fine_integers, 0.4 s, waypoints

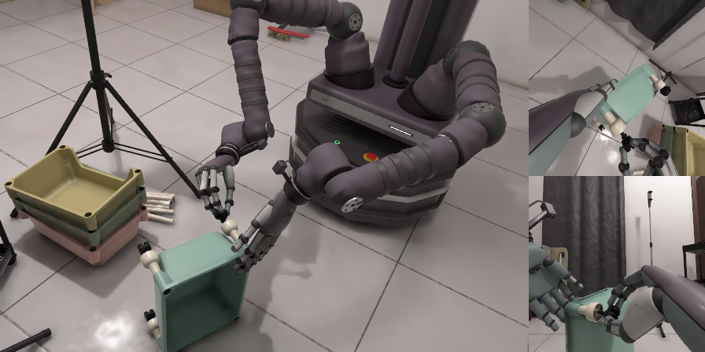R 754 -110 316, 59 60 -54, 78 -24 58, 16, tips 16 26 139, 24 57 140, 6 57 140, -9 37 57, -23 36 52. L 766 -63 340, 6 -88 -48, -63 -41 66, 31, tips 61 -118 83, 27 -159 109, 4 -170 117, -18 -162 111, -41 -136 96. Camera 1334 326 1024, -67 -38 -63, -57 82 11
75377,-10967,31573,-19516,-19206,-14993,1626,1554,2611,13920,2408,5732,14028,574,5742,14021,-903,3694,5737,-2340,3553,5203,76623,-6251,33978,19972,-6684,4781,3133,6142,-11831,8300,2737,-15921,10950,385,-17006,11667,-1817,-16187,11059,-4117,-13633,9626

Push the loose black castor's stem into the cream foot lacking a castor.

75522,-10124,31578,-19512,-19206,-14992,114,1551,4811,13219,2106,4526,13526,573,4535,13416,-901,3654,5736,-2343,3556,5197,76336,-6988,34076,19911,-6639,4774,3150,6140,-11826,8334,2645,-15879,11077,388,-17021,11650,-1910,-16368,10850,-4086,-13558,9630
